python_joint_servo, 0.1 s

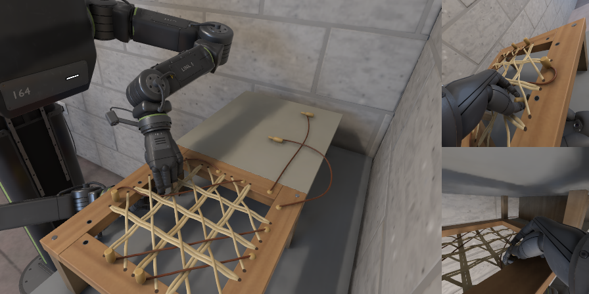R joints -5 20 -51 103 -118 -38 -12, 430 -29 852, 75 -16 65, 49 79 -37, 0, tips 13 33 105, 14 48 105, 6 38 52, -8 35 47, -19 35 43. L joints 80 32 -97 124 37 -62 68, 438 -21 882, 6 -8 -100, -80 59 -9, 5, tips 13 -27 105, 13 -51 106, 6 -37 57, -8 -33 52, -18 -33 47. Torso joints 677. Base. Camera 731 -315 1261, -39 73 -56, 87 49 3
right.servo_j([-0.080, 0.346, -0.887, 1.795, -2.065, -0.667, -0.210])
right.gripper.move(0.000)
right.move_thumb(0.013, 0.033, 0.105)
right.move_index(0.014, 0.048, 0.105)
right.move_middle(0.006, 0.038, 0.052)
right.move_ring(-0.008, 0.035, 0.047)
right.move_little(-0.019, 0.035, 0.043)
left.servo_j([1.388, 0.565, -1.694, 2.156, 0.651, -1.090, 1.188])
left.gripper.move(0.005)
left.move_thumb(0.013, -0.027, 0.105)
left.move_index(0.013, -0.051, 0.106)
left.move_middle(0.006, -0.037, 0.057)
left.move_ring(-0.008, -0.033, 0.052)
left.move_little(-0.018, -0.033, 0.047)
torso.move(0.677)
base.move(0.000, 0.000, 0.000)

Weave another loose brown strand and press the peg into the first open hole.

right.move_thumb(0.015, 0.044, 0.102)
right.move_index(0.015, 0.038, 0.102)
right.move_little(-0.018, 0.035, 0.043)
left.gripper.move(0.009)
left.move_thumb(0.013, -0.023, 0.105)
left.move_index(0.013, -0.055, 0.106)
left.move_middle(0.006, -0.037, 0.058)
left.move_little(-0.018, -0.033, 0.046)
